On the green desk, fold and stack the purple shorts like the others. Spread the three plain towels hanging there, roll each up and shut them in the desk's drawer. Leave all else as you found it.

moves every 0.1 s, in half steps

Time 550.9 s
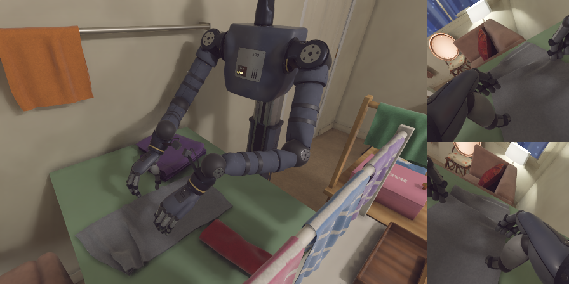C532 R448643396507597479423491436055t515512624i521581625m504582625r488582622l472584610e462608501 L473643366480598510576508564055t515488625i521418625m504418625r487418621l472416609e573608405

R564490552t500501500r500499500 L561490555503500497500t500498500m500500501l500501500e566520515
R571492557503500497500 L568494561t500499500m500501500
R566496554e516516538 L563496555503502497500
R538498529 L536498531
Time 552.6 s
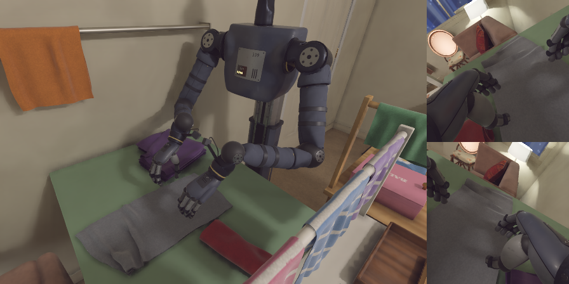C532 R462642407509598480423494436053t515512624i521581625m504581625r488581622l472583610e466613512 L487642378483598512577506564053t515487625i521419625m504419625r487418621l472417609e589614412

Le471524553
Le470520553
hold
Le493504515
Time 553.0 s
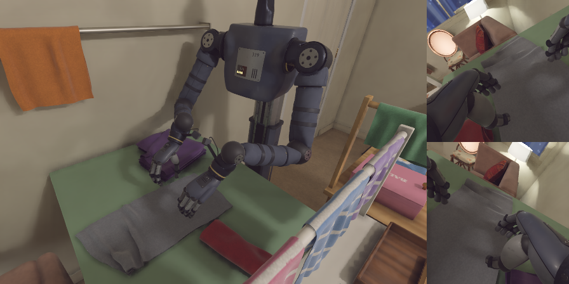C532 R462641407509598480423494436053t515512624i521581625m504581625r488581622l472583610e466613512 L487641378482598512577506564053t515487625i521419625m504419625r487418621l472417609e583618421

hold
hold
hold
R520506519 L520508519e532504503
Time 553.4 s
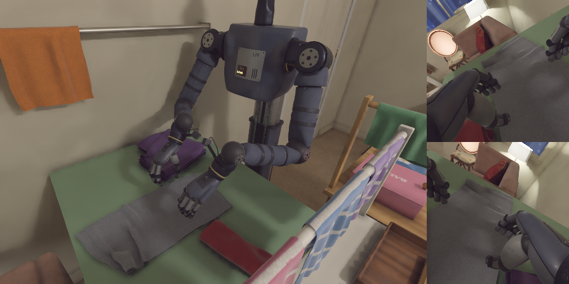C532 R462642407509598480423494436053t515512624i521581625m504581625r488581622l472583610e466613512 L487642378483598512577506564053t515487625i521419625m504419625r487418621l472417609e583618422

R541516536t500501500i500499500 L541516536500500502500t500499500i500501500e556508517
R550518542500500502500 L550518542t500500499
R550516540 L548516542500500502500
R546520539 L546518541
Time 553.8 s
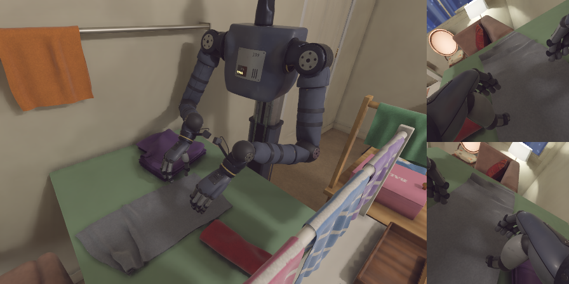C532 R472645416508598480423493436052t515513624i521581625m504581625r488581622l472583610e471616519 L497645386481598512577507564052t515487624i521419625m504419625r487418621l472417609e595620428

R546522539500500502500t500501500r500499500l500499500 L544520541500500500500t500499500r500501500l500501500
R546520539m500499500e520508537 L544520539498500502500t500500501
R548518540e518506537 L546520541
R546518539498500500500e522506538 L546518541
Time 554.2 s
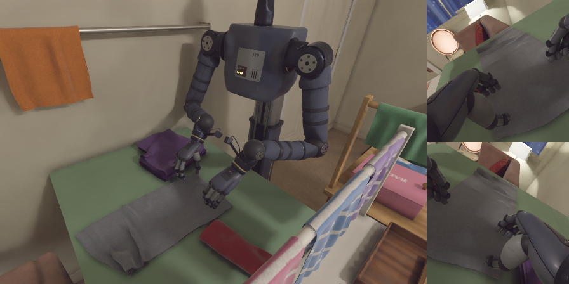C532 R482649424507598479423492436051t515514624i521580625m504580625r488581622l472582610e476618528 L507650395480598511576508564052t515487624i521420625m504419625r487419621l472418609e607620437

R543518536e523504536 L543516538
R528512523500500502500 L526512522500500500500
L509504506
hold
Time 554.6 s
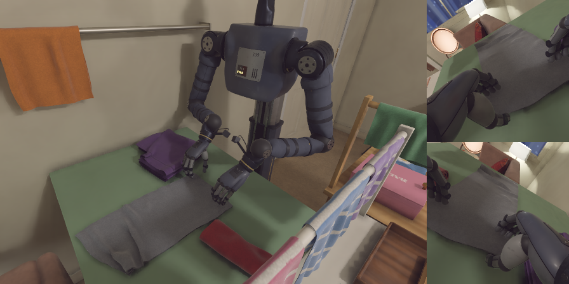C532 R489652430506597478424490436051t515514624i521580625m504580625r488581622l472582610e480619533 L513652401480597510576509564052t515487625i521420625m504419625r487419621l472418609e614618442

hold
hold
L500500502
hold
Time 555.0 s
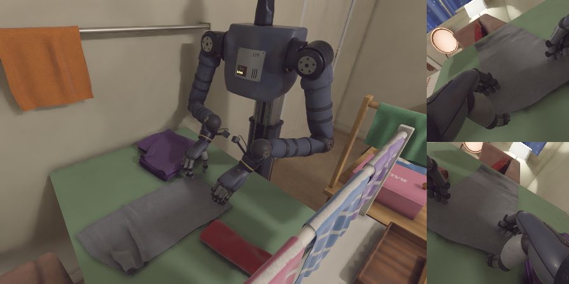C532 R488652429506597478424491436051t515514624i521580625m504580625r488581622l472582610e479619533 L513652400480598510576509564052t515487625i521420625m504419625r487419621l472418609e614618442

R498502500
hold
hold
hold
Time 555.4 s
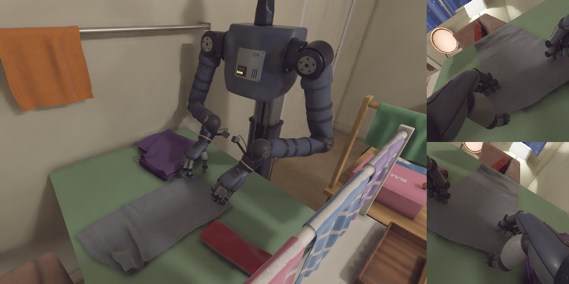C532 R488652429506597478424491436051t515514624i521580625m504580625r488581622l472582610e479619533 L513652401480598510576509564052t515487625i521420625m504419625r487419621l472418609e614618442

R498510500t500503500i500498500r500499500l500499500 L500510500500500502500t500497500i500502500r500501500l500501500
R495520497t500509499i500495500m500498500r500498500l500498500 L500522500t500490499i500505500m500502500r500502500l500502500
R495522497t500504500i500498500m500499500 L500524500t500496499i500502500m500501500r500502500
R497520497t500512498i500494499m500495499r500498500l500498500 L500520500t501489498i500507499m500505499r500503500l500502500
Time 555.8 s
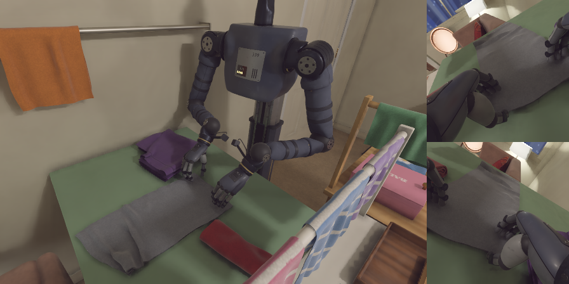C532 R487656429506597478424491436043t515520624i521577625m504579625r488579622l472580610e479619533 L512656400480597510576509564044t515480624i521423625m504421625r488421621l472420609e615618443

R498516498t500497500i500499500m500498500r500498500 L500516500t500503500i500501500m500503500r500502500
R498510498498500502500t500498500i500498500m500497500r500496500l500498500 L500510500498500502500t500501500i500502500m500503500r500504500l500503500
R500504500t500500501m500500501r500494500l500494500 L500504500497500503500t500501501m500500501r500506500l500506500
R502502502497500503500t501511499i500495500m500498500 L502502502497500503500t500490499i500505499m500501500
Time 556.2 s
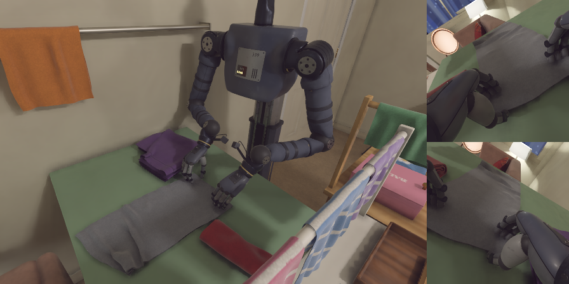C532 R487658428505597477424489436039t515521624i521574625m504576625r488574622l472576610e480619533 L512658400478597509576511564040t515480624i521426625m504424625r488426622l472425609e615618443

R502502502497500503500t501521496i500490499m500496499 L503500503497500503500t501480496i500510498m500504499
R502502502497500503500t502527492i500486497m500492498r500497500l500497500 L503500503497500503500t502473492i500514497m500508498r500503500l500503500
R503500503497500503500t502521492i500487497m500492498r500495500l500496500 L503500503497500503500t502482495r500504500l500504500
R505500503497500503500t501513495i500490498m500492499r500494500l500494500 L505500503497500503500t501490497i500508499m500506499r500506500l500505500
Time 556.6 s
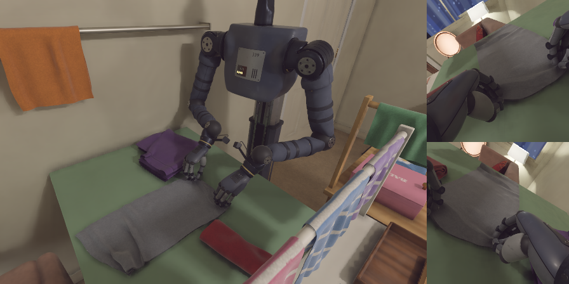C532 R487658429502597475424485437001t518548617i521561623m504568623r488569622l472571610e481619534 L513658401476597507576515563004t517454618i521440622m504431623r488431622l472429609e617618445

R505500503497500503500m500494500r500494500l500495500 L505500503497500503500t500495499i500506500m500505500r500506500l500506500
R505500505497500503500t500503500i500495499m500495500r500495500l500495500 L505500505497500503500t500496499m500505500r500505500
R507500506497500503500t500504500i499494499m500496500r500495500l500496500 L507500506497500503500t500494498i499506499m500505500r500505500l500505500
R507500506497500503500t500505499i499493498m500496499r500495500l500496500 L507500506497500503500t501493498i499507498m500505500r500505500l500504500
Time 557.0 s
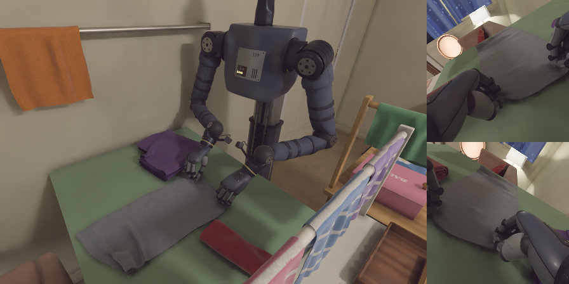C532 R489658430500596473425482437000t517550617i521559624m504561623r488563622l472565610e482619536 L514658402473596505576518563000t517452618i521443623m504438623r488437622l472435609e619617447

R509500506497500503500t501507497i499491497m500496499r500495500l500496500 L507500506497500503500t501491497i499508497m500505499r500504500l500504500
R508500508497500503500t501505499i500492498m500497500r500496499l500496500 L507500506497500503500i500508497r500504500l501503500
R505500505t500501501i500494499m500499501r500497499 L505500503t500495499i500507498m500502500r500504500l501503500
Rt500498502i500495499r500497500 Lt500501501i500505499m500499501
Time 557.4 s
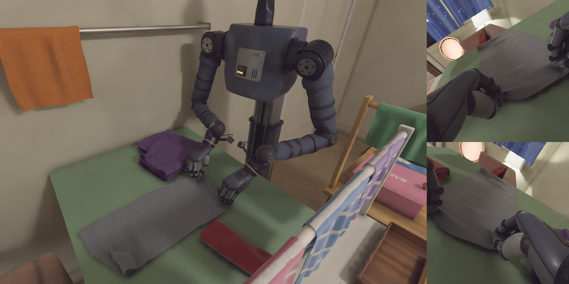C532 R490658431498596471425479437000t516550619i521559625m504559624r488560622l472560610e483619538 L516658403471596503575521563000t516451619i521442624m504442623r487441622l473440609e621616449

Rt500496503i500496499r500496500l501497500 Lt500504502i500503499l500502500
Rt499494503i500497500 Lt500505502i500502500m500499501r500503499l500502500
Rt499493503i500498500m500501501 Lt500506502i500501500m500499501
Rt499494502i500499500r500498500 Lt499506502i500500501m500498501
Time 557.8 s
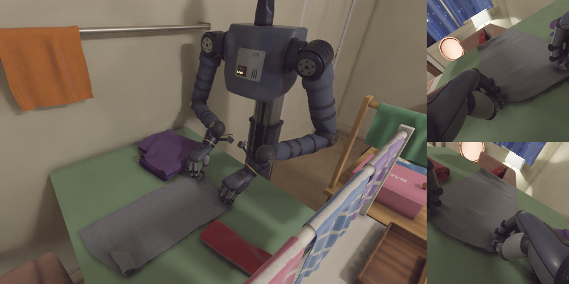C532 R490658431498596471425479437000t516544622i521557625m504560624r487557622l473558610e483619537 L516658403471596503575521563000t516457622i521443624m504440624r487443622l473442609e621616449

Rt500495502r500497500l500499500 L500502500t499505502i500499501r500501500l500501500
Rt500496501i500501500 L498502500t500504502
Rt500497501 L498502500t500503501i500499500r500501500
Lr500501500
Rt500498501
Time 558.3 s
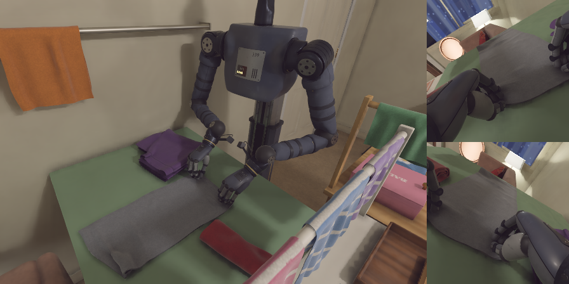C532 R490658431498596471425479437004t516540623i521558625m504560625r487556622l473557610e483619537 L515658403471596503575521563006t515462623i521442625m504439624r487445622l473443609e621616449

Lt500502501m500500501
R502496500t500497501i500501501r500500499 L500496500500500498500
R503488503503500497500t499495501i500502501m500502501r500503499l499503500 L498488500503500497500t500504501i500498501m500499501r500497500l500497500
R505484503506500493500t499492500i500505500m500503500r500508500l500508500e491500494 L498482498505500495500t500506500i500495500m500498500r500493500l500493500
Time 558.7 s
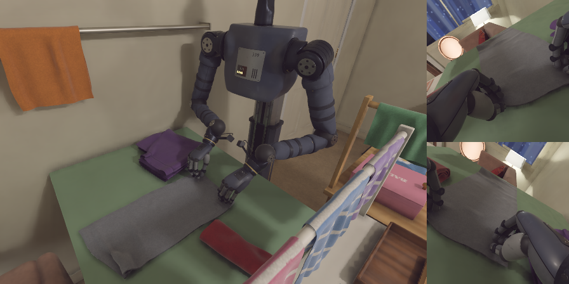C532 R490656431500596473425482437009t515536624i521559626m504561625r487557621l472559610e483619537 L515657403473596505576518563010t515465624i521441625m504438626r487443622l473441609e620616448

R503484503506500493500t500492500m500503500r500508500l500508500 L498482498506500493500t500506500i500495500m500498500r500492500
R502488500503500495500t500492500i500506500m500505500r500509500l501507500 L498488498505500495500t500508500i500493500m500495500r500491500l500493500
R500492500503500497500t500494500i500505500l500506500 L498492500503500497500l500494500
R498494500t500493500i500506500m500506500r500507500l500507500 L498494500t500507500i500494500m500494500r500493500l500492500
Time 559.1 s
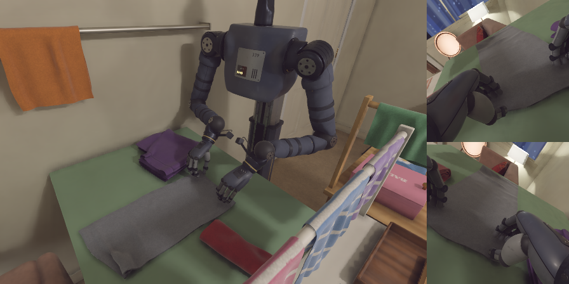C532 R491654432503597476424486436023t515527624i521566625m504566625r487567622l473568610e482619536 L515654403477597507576514563025t515473624i521433625m504433626r487433622l473432609e619617446

R498496500500500498500r500504500 L498496500t500504500
R500498500t500494500i500506500m500506500r500506500l500506499 L498498498500500498500t500506500i500494500m500494500r500494500l500494500
R500498500 L498498498l500496500
R500498500502500498500t500494500i500506500m500506500r500506500l500506500 L498498500t500506500i500494500m500494500r500494500l500494500
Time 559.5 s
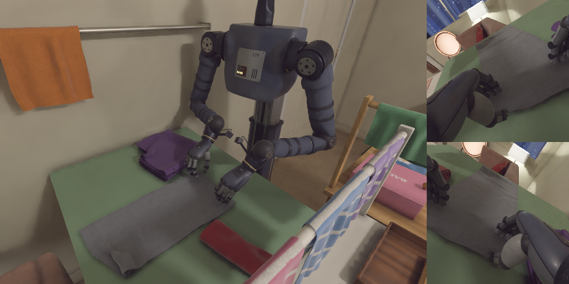C532 R491654432504597476424487436036t515521624i521573625m504573625r487574622l473575609e482619536 L515654402477597508576513563037t515479624i521427625m504427626r487426622l473425610e618617445

R498498500 L500498500502500498500r500496500
R498498498t500494500i500506500m500506500r500506500l500506500 L500498500t500506500i500494500m500494500r500494500l500494500
Rr500504500 L498498498i500496500
R498498500500500498500t500494500i500506500m500506500r500506500l500505500 Lt500506500i500494500m500494500r500494500l500494500
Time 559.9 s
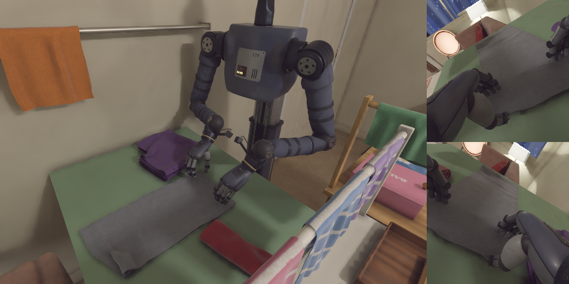C532 R491653431505597477424488436049t515515624i521579625m504579625r487580622l473582609e481619535 L515653402478597509576512564049t515485624i521421625m504421626r487420622l473418610e617617445

R498498500l500504500 L498500500502500498500i500496500
R498498498t500493500i500506500m500506500r500506500l500506500 Lt500507500i500494500m500494500r500494500l500495500
R498500498502500498500 Lt500505500
L500498498
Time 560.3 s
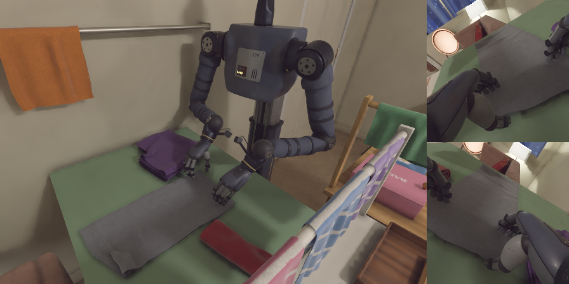C532 R490653431506597478424490436062t514508624i521585625m504585625r487586622l472588609e481619535 L514653402479597510576510564062t515492624i521414625m504414626r487414622l472412610e617618444

R498500500
L500500500l500499499
Ll500500499
hold
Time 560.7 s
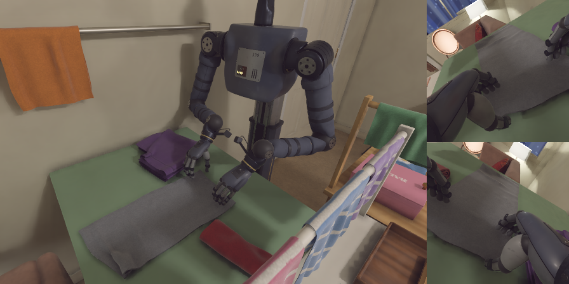C532 R490653431506597478424490436063t514507624i521586625m504586625r487587622l472588609e481619535 L514653402479597510576510564063t515492624i521414625m504414626r487413622l473414610e617618444

R500506500 L498506500
R502514500 L497514497l500499499
R503520503 L495520495
R502520500 L495520497l500499499
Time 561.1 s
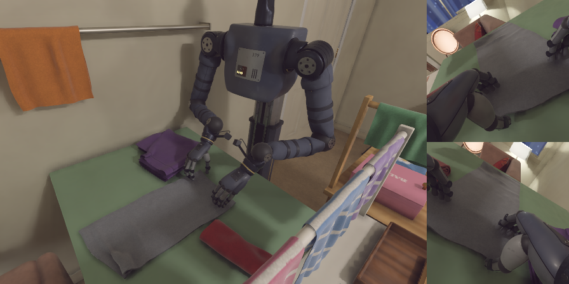C532 R490656431506597478424490436063t514507624i521586625m504586625r487587622l472588609e481619535 L514656401479597510576510564063t515493624i521414625m504414626r487413622l474417611e616618444

R502518500 L497516497l500499500
R502512500 L497512497l499498499
R502506500t501504500i500498500m500499500r500494500l500496500 L498508500t500496500i500502500m500501500r500503500l498496498
R500508500498500502500t501510500i500495500m500498500r500493500l500493500 L498508500t501486500i500506500m500503499l499497498
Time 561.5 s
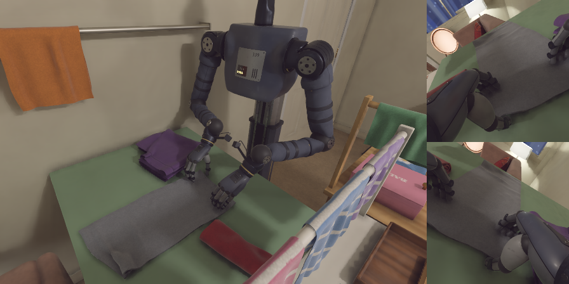C532 R491658431506597477424490436061t514509624i521585625m504585625r487583622l473586609e482619535 L513658401479597510576510564063t515493624i521415625m504414626r487415622l474418611e615618443

R500508500497500503500t502519499i500491500m500495500 L498508498498500502500t501477498i500511500m500506499r500504500l499499498
R498508500t503531495i500485499m501492499r500497500l500497500 L497508497497500503500t502465494i500516498m500509498r500505500l499501498
R495508497499502504500t502530494i500486498m501491498r500497500l500497500 L497506497497500503500t502468492i500517497m500511499r500508500l499506498
R497504497497500503500t501519495i500488498m500490499r500492500l500493500 L497502497497500503500t501481495i500513498m500512499r500511500l499509499
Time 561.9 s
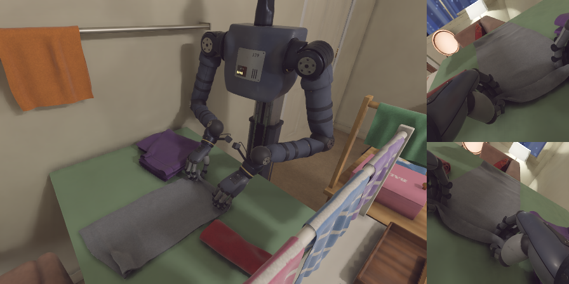C532 R490659431504597476424487436019t517539619i521568624m504577624r487577621l472580609e482619536 L512659400477597508576513563013t517458618i521434623m504425624r487422622l473422609e616618444

R500500500497500503500t500505499i500495499r500494500 Lt500494499i500506499m500507500r500508500l500506500
Rt499491503i500502501m500498501r500498500l500498500 L500502502498500502500t499510504i500497501m500501501r500503500l500501500
R500502500498500502500t498482505i500507502 L500502500497500503500t498520506i500492502m500497502
R498502500498500502500t499481505i500508502m500501501 Lt498522505i500491502m500496501r500499500l500498500
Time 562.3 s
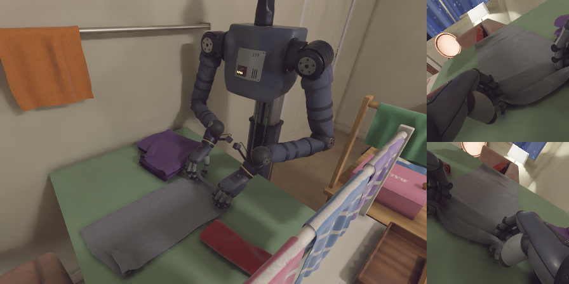C532 R490658431502597474424485437026t516531622i521570625m504573625r487574621l472576609e483619536 L512658400475597506576516563023t516468623i521430625m504429625r487426622l472425609e616618445

R496500499498500502500t499490503i500502501m500498501r500498500l500498500 L498502498500500502500t499513503i500496501m500499501r500502500l500501500
R498502500500500502500t499492502 L498504500500500502500t499509502r500503500l500502500
R498504500500500502500t499497501i500499500m499500500r500494500l500494500 L500504500498500502500t500500501i500502500r500506500l500506500
R498506498500500502500t500510498i500493499m500497499r500494500l500494500 L502506500t501488498i500507499m500503499r500505500
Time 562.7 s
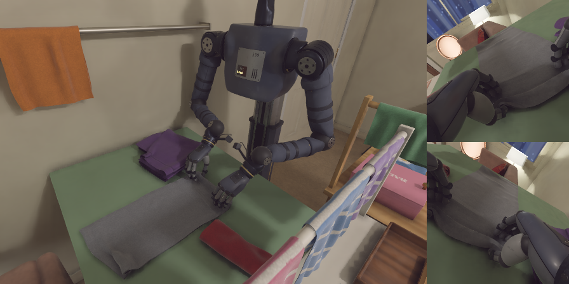C532 R490658431501596473424483437029t515527624i521571626m504572625r487570621l472572609e483619537 L512658400474596505576518563028t515472624i521429625m504428625r487430622l472428609e616618445

R498506500500500502500t502521494i500487497m500494498 L502506500500500502500t502478493i500512497m500506498r500504500l500504500
Rt502524492i500487496m501493498 Lt502479493i500511497m500506498r500503500l500503500
Rt501512496i500493498m500495499r500497500l500497500 Lt500493498i500505499m500504499r500503500l500503500
Rt499497502i500500501m500499501r500497500l500496500 Lt499503502i500500501m500501501r500503500l500503500
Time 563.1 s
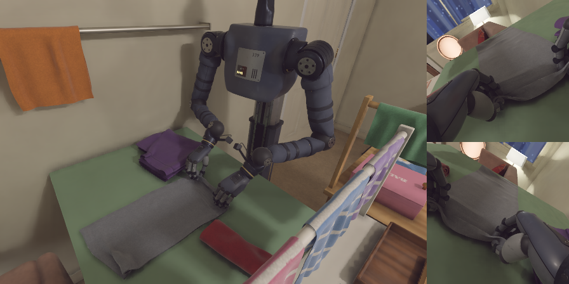C532 R489659431500596473425482437005t517543620i521562623m504565624r488565621l472567609e483619537 L512658400473596505576518563006t517457620i521437624m504434624r487434622l472432609e617618445

Rt499494503i500501501 L500502500t499505502i500500501r500503500l500503500
Rr500497500l500497500 Lt499506502i500499501r500504500l500503500
Rm500499500r500496500l500497500 Lt499505502r500504500l500503500
Rt500497501 Lt500504502
Ri500501501 Lt500503501
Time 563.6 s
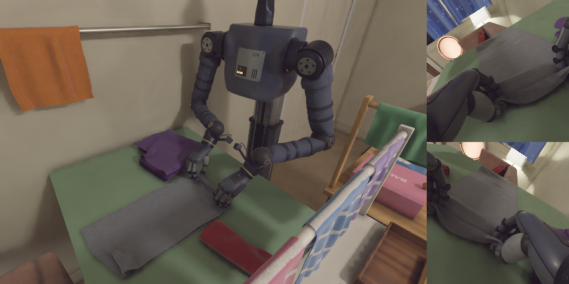C532 R489658431500596473425482437013t516536623i521563624m504565624r488562622l472562609e483619537 L512658400473596504576519563014t515464623i521436625m504434624r487436622l472437609e617618445

Rt500497501m500501501 Lr500503499
Rt500497501 Li500499500
R498502498 L500502500t500502501
R497502497t499496501i500501500r500501500l500502500 L497502497t500504501m500500501r500501500l500498500
R495502495t500498500i499500500r500498500l500499500 L495500497502500498500i500503501m500503501l500499500
R493500494500500498500t500508498i500495499m500498500 L495502495m500504501
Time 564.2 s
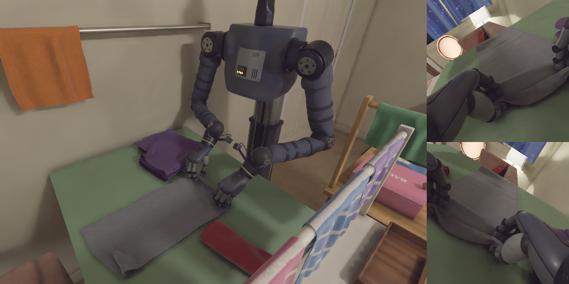C532 R489658430500596473425482437016t515533624i521564625m504565625r488562621l472563609e483619536 L512658400473596505576518563016t515466624i521436625m504435625r487438622l472435609e616618445

R493500494t502519493i500489497m500495498 L493500494500500498500t500498501i500504500m500505500r500504500l500504500
R493500494t502521492i500489496m500495498 L493500494t500499501m500502500r500504500l500505500
R493500494500500498500t501508497i500495498m500497499r500499500l500499500e490498491 L493500494502500498500t500490497i500507498m500503499r500506500l500506500
R495498495t500503499i500497499m500499500 L495500497t501480492i499513496m500506498r500505500l501505500
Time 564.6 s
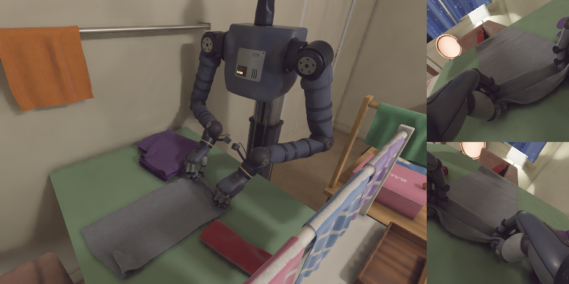C532 R488658429501596473424483437003t516542621i521559624m504562624r488559621l472561609e481619535 L510658399474597506576516563010t516465624i521441625m504440625r487442622l472440609e615618443

R495498497 L497500497t502477491i499513496
Rt500504499 L498500498t501488496i499507498m500503499
R500500500 Lt501487495i500508497m500503499l500501500
Lt502483493i500510496m500504498r500502500l500501500
Rr500499500 Lt501490497i500507498m500502499
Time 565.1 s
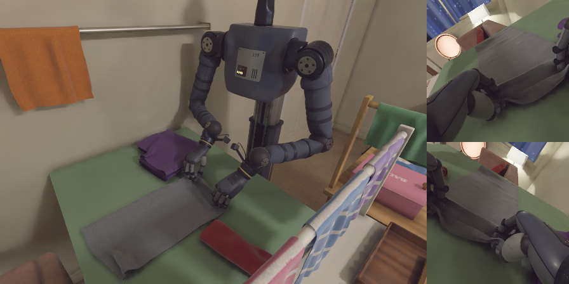C532 R487658429501596474424484437004t516542622i521560624m504562624r488559621l472561609e481619535 L510658398474596506576516563003t516461623i522443625m504443624r487446622l473444609e614618443

Lt501491497i499506498l500501500
Lt501487495i499508497m501503499
Lt501484494i499510497m501504499l500501500
Lt502481492i499512496m500505498
Lt502479491i499513495m500505498r500502499
Lt503476489i499515494m500506497
Ll500501500
Lm500506497
R500500500502500498500 L500500500500498498500t503476489r500502500
R503492503505500497500 L505494503503498495500
